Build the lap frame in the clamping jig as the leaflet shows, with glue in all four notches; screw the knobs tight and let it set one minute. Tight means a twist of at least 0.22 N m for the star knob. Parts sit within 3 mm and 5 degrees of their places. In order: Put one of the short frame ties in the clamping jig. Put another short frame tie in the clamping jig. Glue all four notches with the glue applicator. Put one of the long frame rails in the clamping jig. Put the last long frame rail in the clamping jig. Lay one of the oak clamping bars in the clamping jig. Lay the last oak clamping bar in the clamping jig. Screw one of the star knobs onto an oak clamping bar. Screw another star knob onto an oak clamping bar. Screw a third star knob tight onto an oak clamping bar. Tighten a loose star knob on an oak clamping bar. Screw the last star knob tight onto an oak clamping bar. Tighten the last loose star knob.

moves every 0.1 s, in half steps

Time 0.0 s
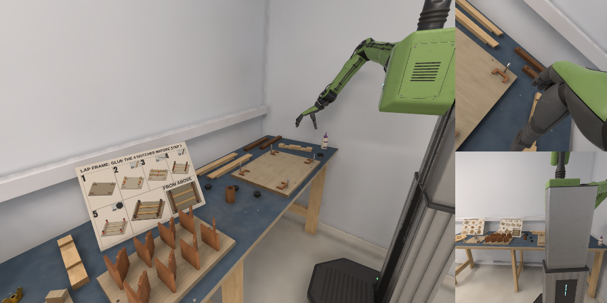C522 R624588575500600500415500553096t515488623i521606624m504606625r487607622e686480555

hold
hold
Ri501500500r500489501
Ri502500500m501500500r500458494
Rm502500500r502437467
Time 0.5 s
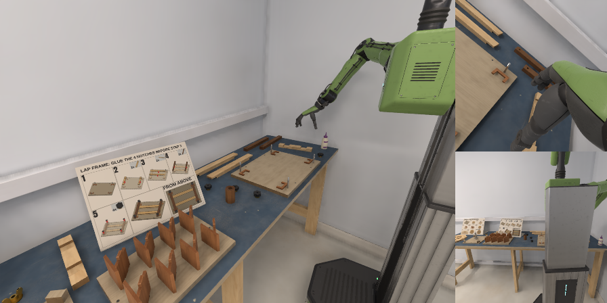C522 R624588575500600500415500553096t515488623i523605624m505606625r487575619e686480555

Rm502500500r503451448
Ri501500500r502480459
Rr501497481
Rr500499493
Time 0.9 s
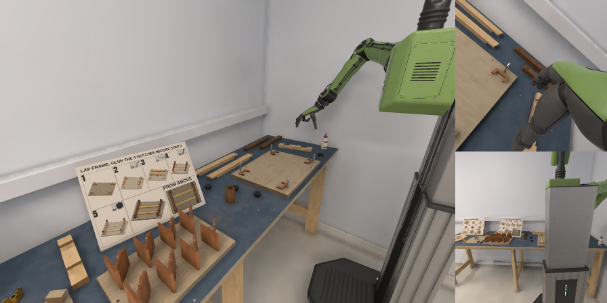C522 R624588575500600500415500553096t515488623i524605624m506606625r490540571e686480555

Rr500500495
B500500502
B500500507
B500500515
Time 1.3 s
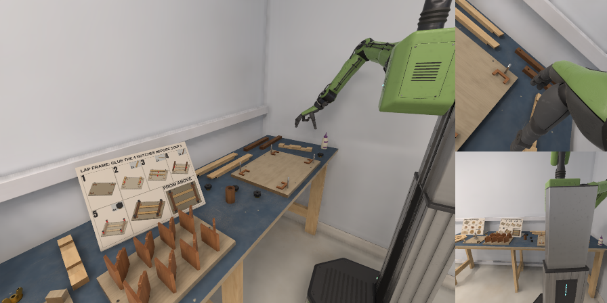C522 R622588575500600500415500552096t515488623i524605624m506606625r490540567e685480555

B500500524
R497500500 B500500532
B500500539
B500500545
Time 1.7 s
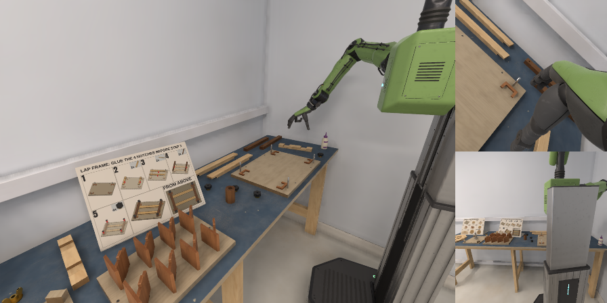C522 R608588569500600500410500544096t515488623i524605624m506606625r490540567e674480557

R499498498 B500500552
B500500558
B500500564
R498500496 B500500568
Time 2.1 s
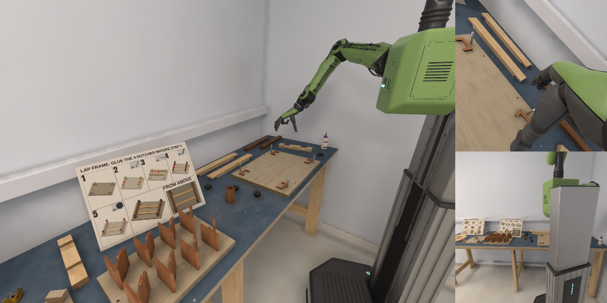C522 R584588557500600500404500527096t515488623i524605624m506606625r490540567e652480556

B500500573
B500500577
B500500580
B500500582
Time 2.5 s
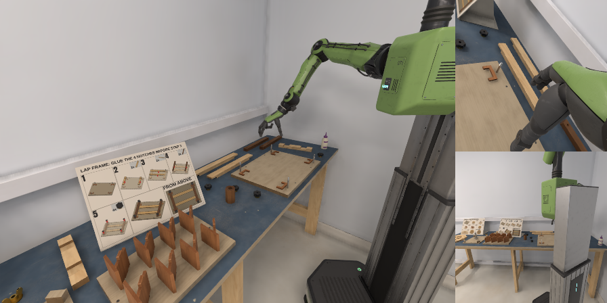C522 R556588534500600500400500505096t515488623i524605624m506606625r490540567e624480549

B500500584
B500500586
B500500587
R500498498 B500500586
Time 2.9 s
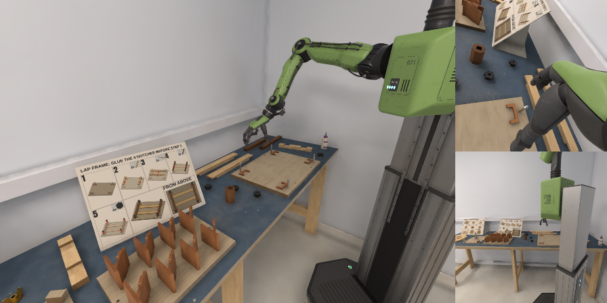C522 R533588503500600500402500479096t515488623i524605624m506606625r490540567e594480535

B500500584
B500500583
B500500581
R500500500 B500500577
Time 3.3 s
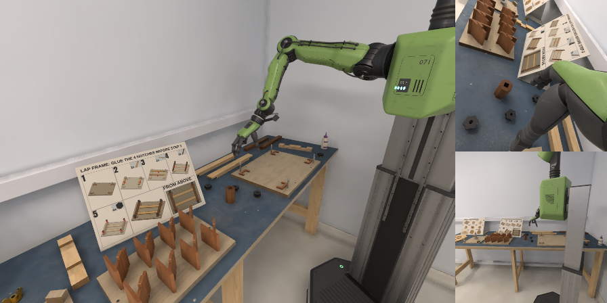C522 R519588469500600500410500456096t515488623i524605624m506606625r490540567e570479514

B500500573
B500500568
B500500563
B500500559
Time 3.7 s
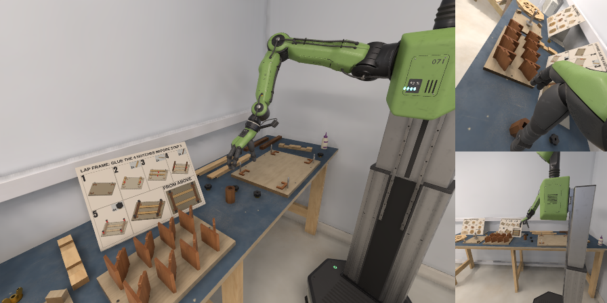C522 R513588439500600500420500440096t515488623i524605624m506606625r490540567e555479492

B500500553
B500500545
R501500503 B500500538
B500500531
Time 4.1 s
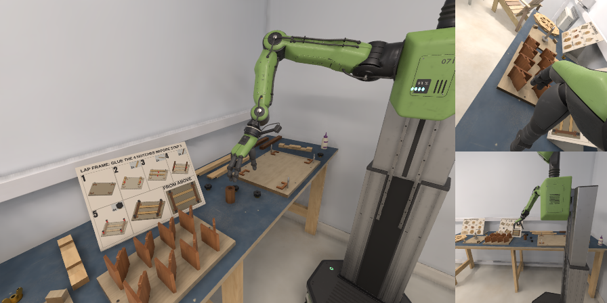C522 R513588420500600500428500431096t515488623i524605624m506606625r490540567e547480476

B500500524
B500500516
R499500502 B500500508
hold
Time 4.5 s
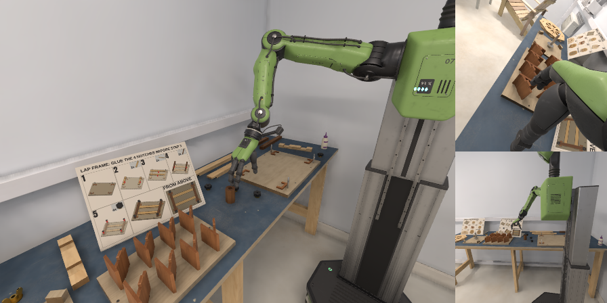C522 R514588413500600500432500427096t515488623i524605624m506606625r490540567e545480470

hold
hold
hold
hold
hold
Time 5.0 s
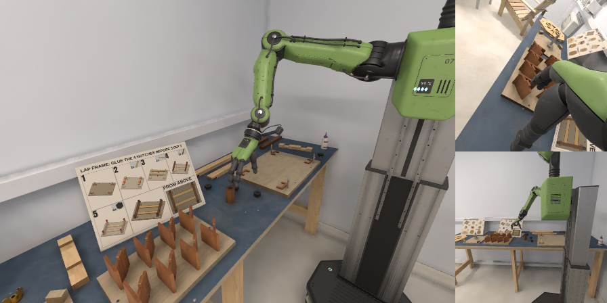C522 R514588413500600500432500427096t515488623i524605624m506606625r490540567e545480470

B504500500
B509500500
B516500500
B523500500
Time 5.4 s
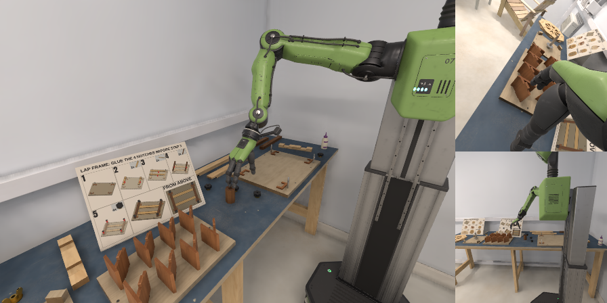C522 R511588410500600500432500427096t515488623i524605624m506606625r490540567e542480468

B529500500
B535500500
B541500500
B546500499
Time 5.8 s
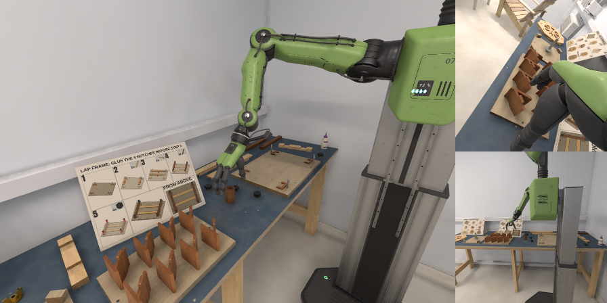C522 R500588399500600500432500427096t515488623i524605624m506606625r490540567e532480457

B551500499
B556500499
B560500499
B564500499
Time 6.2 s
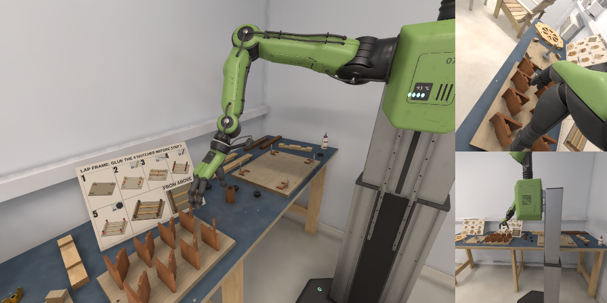C522 R483588381500600500431500427096t515488623i524605624m506606625r490540567e517480441

B567500500
B569500500
B572500499
B574500499
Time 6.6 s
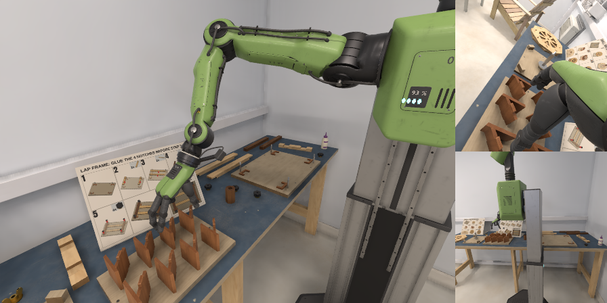C522 R463588360500600500431500427096t515488623i524605624m506606625r490540567e497480419

B574500499
B575500499
B575500499
B574500499
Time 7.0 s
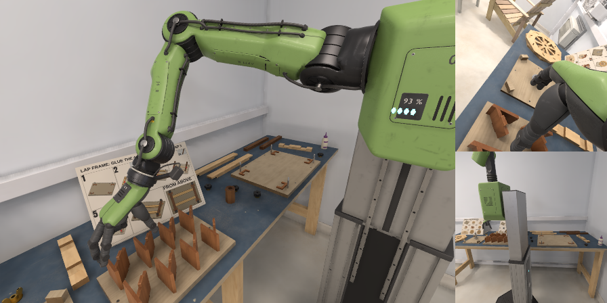C522 R441588337500600500431500427096t515488623i524605624m506606625r490540567e475480397

B573500499
B571500499
B569500499
B566500499
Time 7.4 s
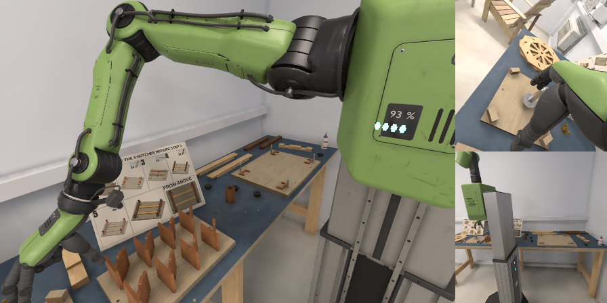C522 R420588315500600500431500428096t515488623i524605624m506606625r490540567e454480375

B563500499
B559500500
B554500500
B549500500
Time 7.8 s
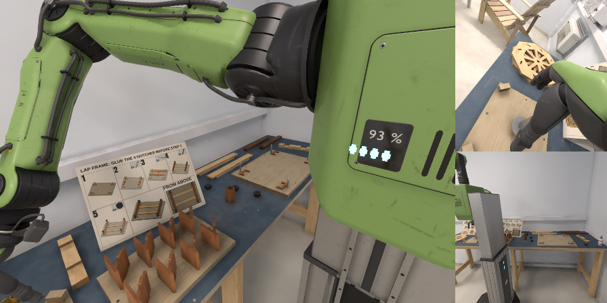C522 R405588300500600500431500428096t515488623i524605624m506606625r490540567e437480357

B544500499
B539500499
B533500500
B527500500
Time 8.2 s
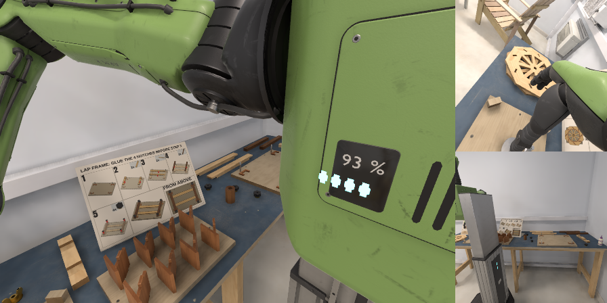C522 R393588288500600500431500428096t515488623i524605624m506606625r490540567e425480345

B520500500
B514500500
B508500500
hold
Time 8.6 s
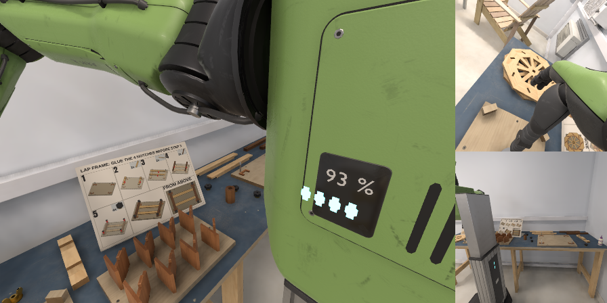C522 R388588283500600500431500428096t515488623i524605624m506606625r490540567e420480340

hold
hold
hold
hold
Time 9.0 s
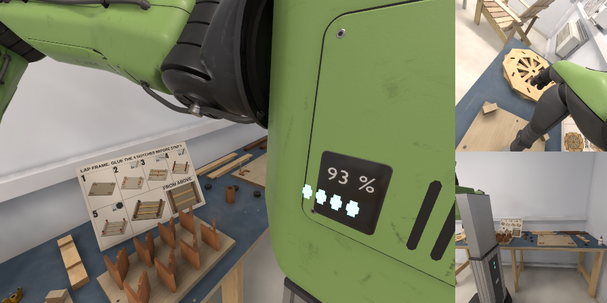C522 R389588283500600500431500428096t515488623i524605624m506606625r490540567e420480340

E498500
E483499
E455499
E421498
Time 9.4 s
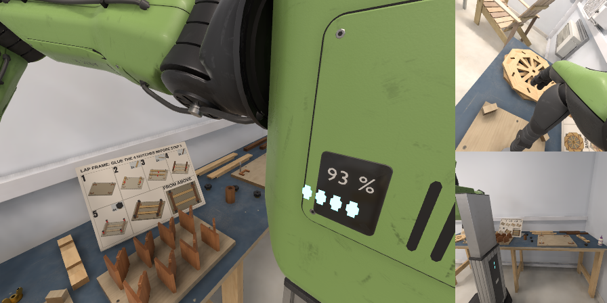C522 R389588283500600500431500428096t515488623i524605624m506606625r490540567e420480340

E390497
E369496
E361496
E369496
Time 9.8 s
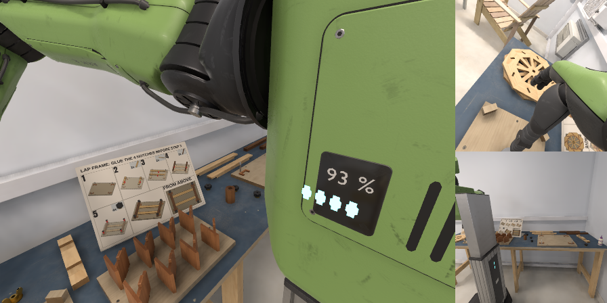C522 R389588283500600500431500428096t515488623i524605624m506606625r490540567e420480340

E391497
E425498
hold
hold
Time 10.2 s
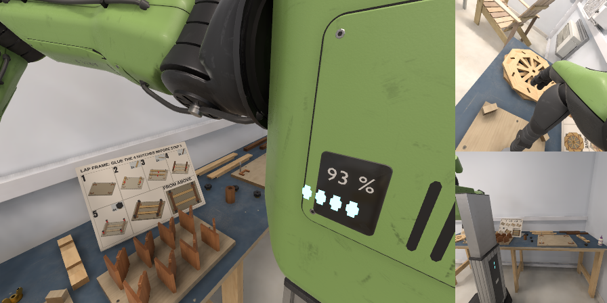C522 R389588283500600500431500428096t515488623i524605624m506606625r490540567e420480340

hold
hold
hold
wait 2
R487478491493500504500t500508501i500489501m500492500
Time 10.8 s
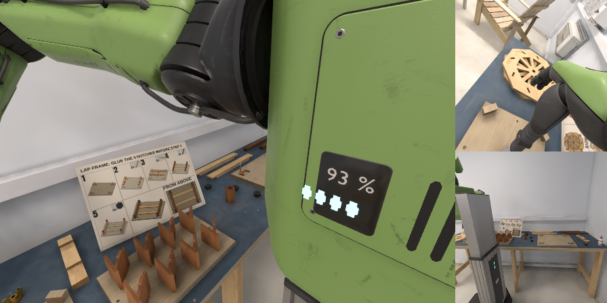C522 R389588283500600500431500428096t515488623i524605624m506606625r490540567e420480340

R470456484486500510500t500512501i500485501m500488500
R451434484482498518500t500513501i500487500m500488500
R437430492482496522500t500512500i500489500m500488500
R424458525494494523500t500511500i500495500m500488500
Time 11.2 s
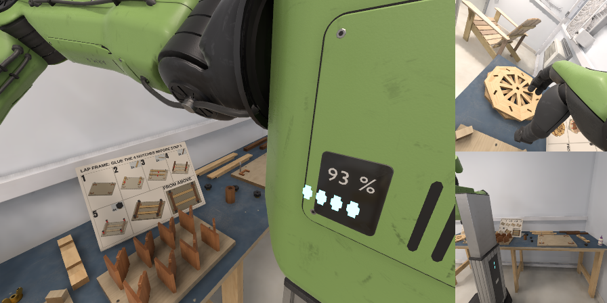C522 R379576280489599489433484428072t515503624i524588625m506592625r490540567e424481349

R419498564508492520500t500505500i500495500m500495500
R428528591514496517500t500501500i500499500
R444542605510500514500t500508500i500495500m500497500r500500499
R464554609507502510500t500503500i500499500m500497500
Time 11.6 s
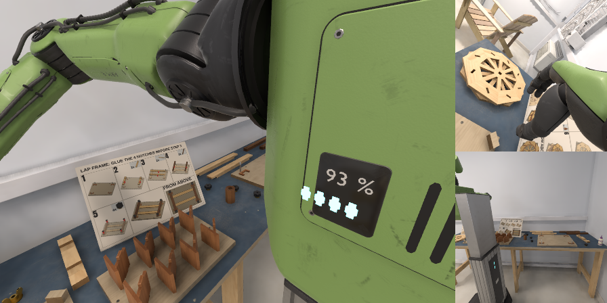C522 R362581300476597495438481424056t515512624i524582625m506584625r490540566e428489358

R480560611509504508500t500508500i500495500m500495500
R493566609511504507500t500498500i500501500m500499500
R502568608514504504500
R508568608516504504500m500501500
